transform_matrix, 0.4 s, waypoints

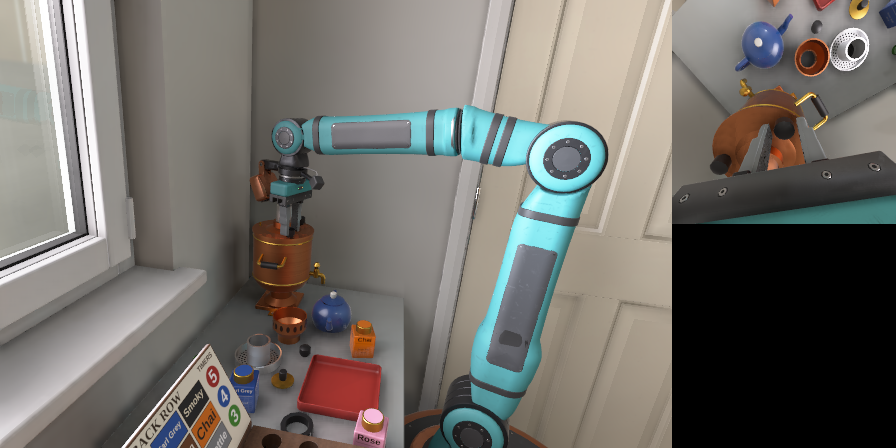R 556 99 241, 0 0 -100, -11 99 0, 34. Camera -66 806 558, 54 -79 -30, -81 -58 8
matrix: -0.994 -0.106 0.002 0.556 -0.106 0.994 0.000 0.099 -0.002 0.000 -1.000 0.241; gripper: 0.034

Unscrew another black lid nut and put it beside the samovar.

matrix: -0.624 0.781 -0.002 0.556 0.781 0.624 0.000 0.100 0.001 -0.001 -1.000 0.242
